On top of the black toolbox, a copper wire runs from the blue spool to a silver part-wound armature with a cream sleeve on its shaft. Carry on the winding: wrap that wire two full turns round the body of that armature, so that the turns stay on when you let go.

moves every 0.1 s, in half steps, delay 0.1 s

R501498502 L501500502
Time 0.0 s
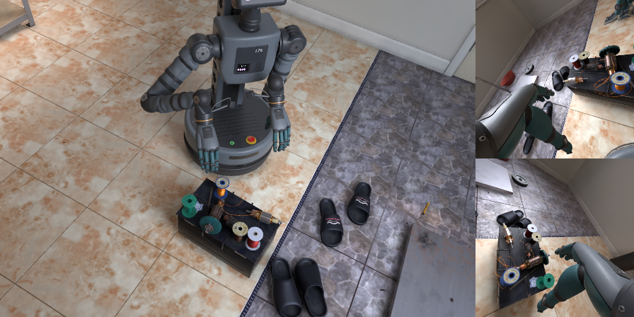C551 R502790482500600500528500404096t515488623i521606624m504606625r487607622l472604602e443775532 L562797516500600500472500596096t515512623i521394624m504394625r487393622l472396602e565798582

R501502502 L501504502
R500514500e500516500 L501514502e500516500
R500530500e501532497 L500530500e498532496
R501542502e500542500 L500542500e500542500
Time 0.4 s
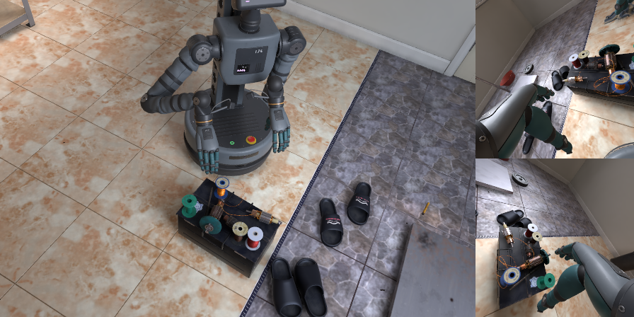C551 R502793482500600500528500404096t515488623i521606624m504606625r487607622l472604602e443776533 L562800516500600500472500596096t515512623i521394624m504394625r487393622l472396602e565800583

R501550502e498544505 L500550500e502542510
R501548502e499544507 L501550502e502542510
R500542500e499542503 L501542502e502540504
R500538500e500540500 L501538502e500540500
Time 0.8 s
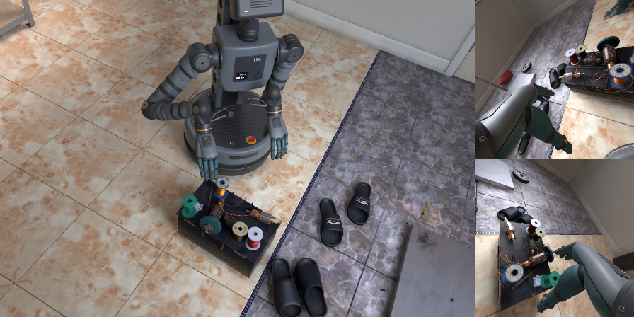C551 R502803482500600500528500404096t515488623i521606624m504606625r487607622l472604602e443786534 L562810516500600500472500596096t515512623i521394624m504394625r487393622l472396602e565809584

R501536502e499540498 L500536500e499540498
R501538502e500540500 L500538500e500540500
R500536500e499538498 L501536502e501540497
R500538500e499540498 L501540502e500540500
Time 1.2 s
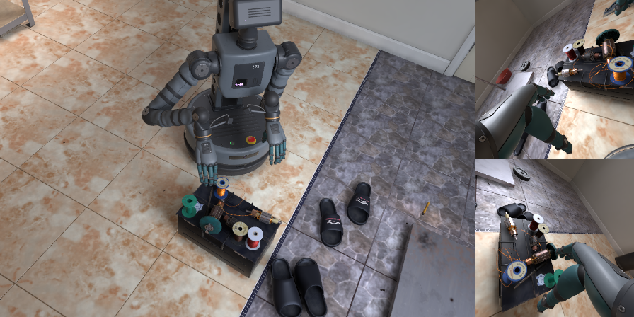C551 R502812482500600500528500404096t515488623i521606624m504606625r487607622l472604602e443795534 L562819516500600500472500596096t515512623i521394624m504394625r487393622l472396602e565817584

R501538502e501540497 L500540500e499540498
R501530502e502538495 L500532500e498540490
R500516500e503528492 L501516502e496530486
R500504500
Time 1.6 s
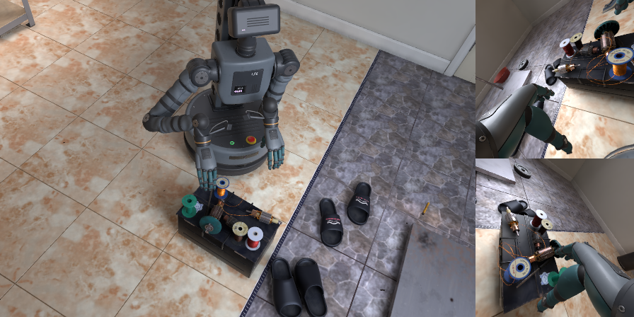C551 R502819482500600500528500404096t515488623i521606624m504606625r487607622l472604602e443803533 L562827516500600500472500596096t515512623i521394624m504394625r487393622l472396602e565826583

hold
L500500500
hold
hold
hold
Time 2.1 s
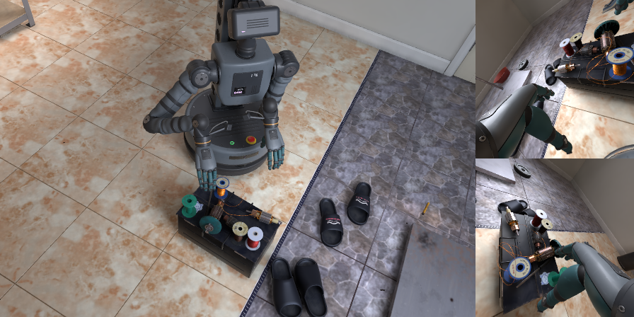C551 R502819482500600500528500404096t515488623i521606624m504606625r487607622l472604602e444805532 L562826516500600500472500596096t515512623i521394624m504394625r487393622l472396602e565828582

Li501500500r500508501l500501501
Li502500500m501500500r500538496l502520507
Li502500500m502500500r502563471l505552498
Lr502553451l507562471
Lr502525452l505540452
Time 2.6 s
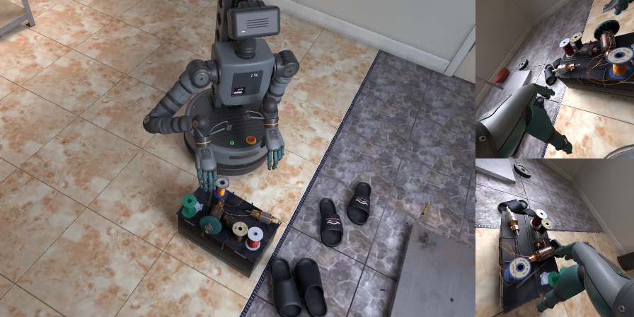C551 R502819482500600500528500404096t515488623i521606624m504606625r487607622l472604602e444805532 L562827516500600500472500596096t515512623i523395624m505394625r488448605l475436607e565828582

Lr501504474l502513464
Ll500500483
Lr500500498l500499496
Lr500500498l500499497
